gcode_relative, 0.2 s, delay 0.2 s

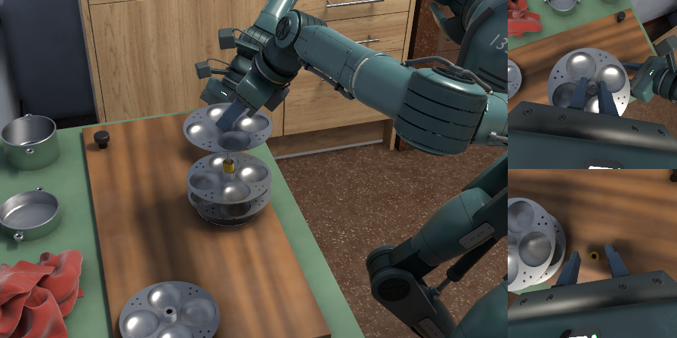R 571 -110 837, 47 33 -82, 58 -82 0, 44. L 539 13 979, 52 -25 -82, -43 -90 0, 20. Base. Camera 581 986 1611, -7 -79 -60, -100 9 0

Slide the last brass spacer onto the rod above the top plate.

T1 G91 G1 X0.7 Y-0.2 Z-8.7 A0.0 B0.2 C0.0 S4.3
T2 G91 G1 X0.2 Y0.5 Z-8.9 A0.0 B0.0 C0.0 S0.7
